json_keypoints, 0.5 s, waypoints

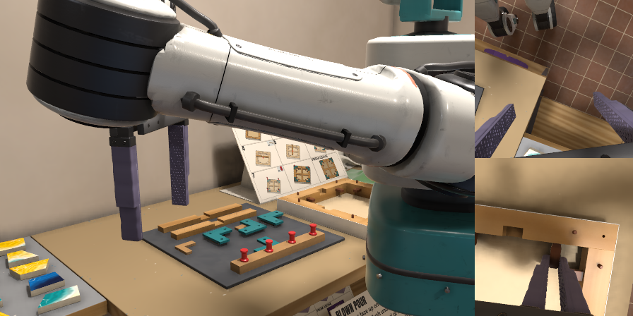R 111 -644 30, -7 -10 -99, -85 52 0, 15. L 405 150 241, 0 0 -100, 0 100 0, 128. Base. Camera 104 704 458, 31 -92 -23, -95 -32 -2
{"right": {"points": [118.7, -631.9, 149.4, 125.9, -653.3, 30.2, 95.6, -634.9, 30.3]}, "left": {"points": [405.2, 150.5, 360.8, 405.2, 224.5, 240.8, 405.1, 76.5, 240.8]}, "base": [0.0, 0.0, 0.000]}

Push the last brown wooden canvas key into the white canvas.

{"right": {"points": [103.0, -658.1, 155.9, 116.8, -667.4, 35.9, 88.9, -650.1, 35.8]}, "left": {"points": [405.0, 150.4, 361.0, 405.1, 224.4, 241.0, 405.0, 76.4, 241.0]}}
